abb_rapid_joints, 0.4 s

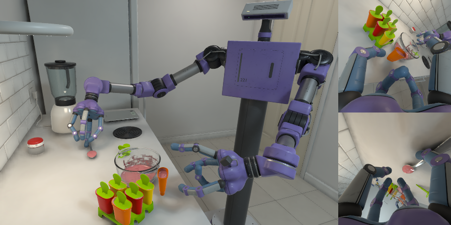R joints 31 49 63 -131 85 5, 720 -613 78, 62 32 -72, -56 82 -13, 30, tips 0 -25 179, 87 0 179, 0 25 179, -25 0 179. L joints 46 -11 50 84 -89 130, 777 -103 89, 21 -91 -37, 8 -36 93, 65, tips 0 110 179, 47 0 179, 0 25 125, -47 0 179. Camera 1313 92 497, -85 -42 -32, -45 89 3
T_ROB_R: MoveAbsJ [30.8,49.1,63.2,-130.8,85.4,5.4], vmax, fine, tool0;
T_ROB_R: g_MoveTo 30.2;
T_ROB_R: Set_thumb [0.0,-25.0,178.7];
T_ROB_R: Set_index [87.0,-0.1,179.5];
T_ROB_R: Set_middle [0.0,24.8,178.8];
T_ROB_R: Set_ring [-24.8,0.0,178.8];
T_ROB_L: MoveAbsJ [45.7,-10.5,50.4,84.0,-88.6,129.7], vmax, fine, tool0;
T_ROB_L: g_MoveTo 65.4;
T_ROB_L: Set_thumb [0.0,109.9,178.8];
T_ROB_L: Set_index [47.0,0.0,178.7];
T_ROB_L: Set_middle [0.0,24.9,125.5];
T_ROB_L: Set_ring [-46.9,0.0,178.7];

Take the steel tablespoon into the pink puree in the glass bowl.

T_ROB_R: MoveAbsJ [23.1,53.6,70.8,-122.3,86.1,2.7], vmax, fine, tool0;
T_ROB_R: g_MoveTo 30.0;
T_ROB_R: Set_thumb [0.0,-24.9,178.6];
T_ROB_R: Set_index [87.6,0.0,179.4];
T_ROB_R: Set_middle [0.0,24.6,178.6];
T_ROB_R: Set_ring [-24.6,0.0,178.6];
T_ROB_L: MoveAbsJ [45.8,-10.5,50.4,83.9,-88.5,129.7], vmax, fine, tool0;
T_ROB_L: g_MoveTo 65.2;
T_ROB_L: Set_thumb [0.0,109.8,178.8];
T_ROB_L: Set_index [46.8,0.0,179.2];
T_ROB_L: Set_middle [0.0,25.0,125.9];
T_ROB_L: Set_ring [-46.8,0.0,179.2];
